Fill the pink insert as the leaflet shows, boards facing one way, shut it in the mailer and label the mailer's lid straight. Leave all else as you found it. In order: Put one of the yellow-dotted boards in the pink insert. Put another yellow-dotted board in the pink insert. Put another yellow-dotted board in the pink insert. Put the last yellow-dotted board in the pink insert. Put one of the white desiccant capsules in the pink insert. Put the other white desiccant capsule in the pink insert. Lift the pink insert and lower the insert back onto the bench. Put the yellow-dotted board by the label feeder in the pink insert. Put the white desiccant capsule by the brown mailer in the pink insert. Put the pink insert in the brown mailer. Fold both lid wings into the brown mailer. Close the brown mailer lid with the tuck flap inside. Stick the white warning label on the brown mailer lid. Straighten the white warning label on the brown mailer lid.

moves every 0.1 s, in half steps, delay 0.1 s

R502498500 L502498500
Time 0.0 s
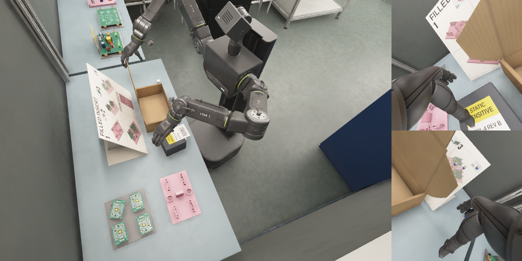C559 R427703479500600500420500440081t513490603i518589604m503590605r489590602l476588586e485638554 L477709370500600500580500560080t513510603i518411604m503410605r489410602l476412586e568662360

R502496500 L502496502
R502490502e498492498 L502490502e498492500
R502480502e498482498 L502480502e498482500
R502468502e498468498 L502468500e498470500
R504458499e497458496 L502458500e498460500
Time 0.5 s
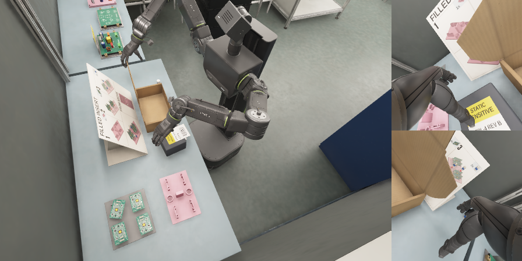C559 R427702479500600500420500440081t513490603i518589604m503590605r489590602l476588586e485637554 L477708370500600500580500560080t513510603i518411604m503410605r489410602l476412586e568661360

R504448499e498452498 L502448500e498452500
R504438499e500448500 L502438502e500446500
R502434502e500446500 L502434502e500444502
R502438502e500446500 L502438502e500444500
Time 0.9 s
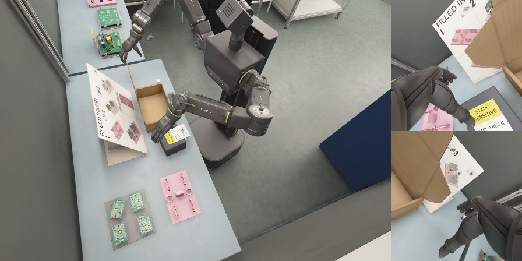C559 R427694479500600500420500440081t513490603i518589604m503590605r489590602l476588586e485630554 L477701370500600500580500560080t513510603i518411604m503410605r489410602l476412586e568653360

R502442502e498446498 L502442500e498446500
R502444500e498446498 L502444500e498446500
R502444500e498446498 L502444500e498446500
R502446500e498446498 L504446499e500448500
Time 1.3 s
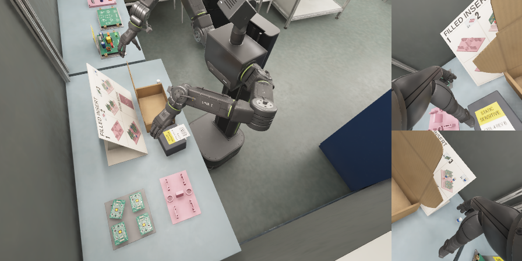C559 R427684479500600500420500440081t513490603i518589604m503590605r489590602l476588586e486621554 L477691370500600500580500560080t513510603i518411604m503410605r489410602l476412586e568644360

R502444502e498446498 L504444499e500448500
R502446502e498446498 L504446499e498448500
R502446502e498446498 L502446502e498448500
R502448500e497446496 L502448502e498448500
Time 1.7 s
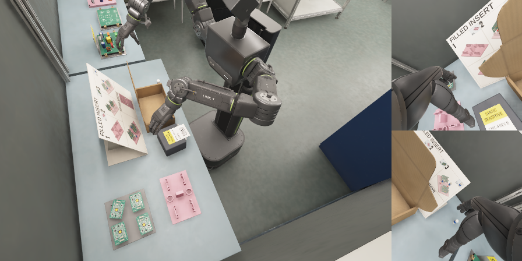C559 R427676479500600500420500440081t513490603i518589604m503590605r489590602l476588586e486613554 L477682369500600500580500560080t513510603i518411604m503410605r489410602l476412586e568635360

R504448499e497446496 L502448502e498448500
R504444499e498446498 L502446500e498448500
R504444501e498446498 L502446500e498446500
R502442502e498446498 L502442500e498446500
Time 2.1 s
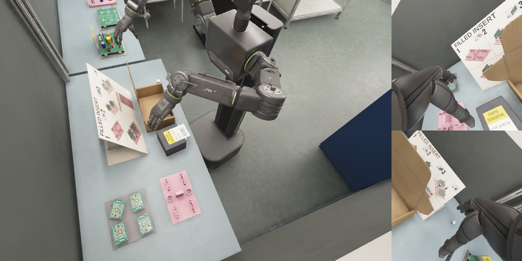C559 R427667479500600500420500440081t513490603i518589604m503590605r489590602l476588586e486604554 L477673370500600500580500560080t513510603i518411604m503410605r489410602l476412586e568627360

R502444502e498446498 L502444502e498446500
R502444500e498446498 L502444502e498446500
R502446500e495446497 L504448501e498448500
R502444500e498446498 L504444499e500446500
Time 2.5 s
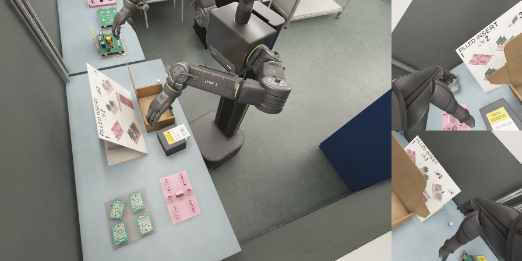C559 R427658479500600500420500440081t513490603i518589604m503590605r489590602l476588586e486595554 L477664370500600500580500560080t513510603i518411604m503410605r489410602l476412586e568618360

R502446502e498446498 L504446499e498448500
R504446501e498446498 L502444500e498448500
R504446501e498446498 L502446502e498448500
R504446499e497446496 L502446502e498448500
